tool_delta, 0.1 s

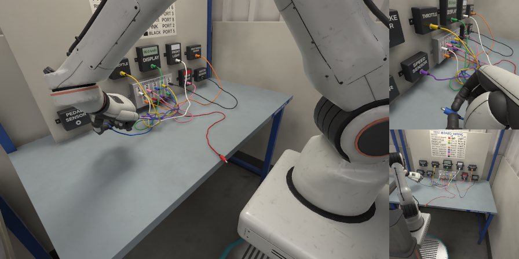R -303 332 571, -43 86 27, 54 0 84, 0, tips 25 51 155, 26 78 157, 10 65 89, -14 61 79, -31 60 71. Base. Camera 422, -1 52 86, 100 2 0

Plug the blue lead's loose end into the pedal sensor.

R511492511502500504501t502511495i502490495m500499500r500500500l500500500 B500500500
